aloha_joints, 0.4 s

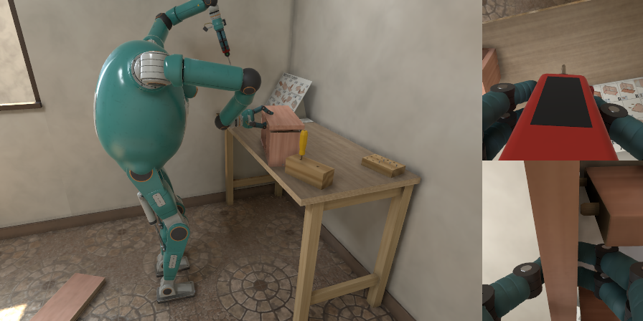R joints 90 28 -120 109 -12 -106 -47, 531 -65 944, 100 0 3, 3 -2 -100, 11, tips 0 -14 144, 12 14 146, -12 14 146. L joints 132 95 -92 106 -71 94 115, 422 351 1230, 31 3 -95, 21 97 10, 35, tips 0 26 144, 12 -26 146, -12 -26 146. Torso joints 483. Base. Camera -16 -1323 1325, 28 87 -41, 95 -30 1
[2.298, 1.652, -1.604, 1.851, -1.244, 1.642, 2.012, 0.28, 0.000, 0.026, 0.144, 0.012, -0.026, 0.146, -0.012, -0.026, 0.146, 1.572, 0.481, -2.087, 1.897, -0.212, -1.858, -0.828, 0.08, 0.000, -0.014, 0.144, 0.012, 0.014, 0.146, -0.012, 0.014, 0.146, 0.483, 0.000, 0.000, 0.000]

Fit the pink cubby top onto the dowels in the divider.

[2.298, 1.651, -1.604, 1.850, -1.243, 1.643, 2.012, 0.16, 0.000, -0.019, 0.117, 0.012, 0.012, 0.129, -0.012, 0.012, 0.129, 1.564, 0.473, -2.094, 1.882, -0.214, -1.854, -0.811, 0.00, 0.000, 0.025, 0.116, 0.012, -0.023, 0.123, -0.012, -0.022, 0.124, 0.484, 0.000, 0.000, 0.000]
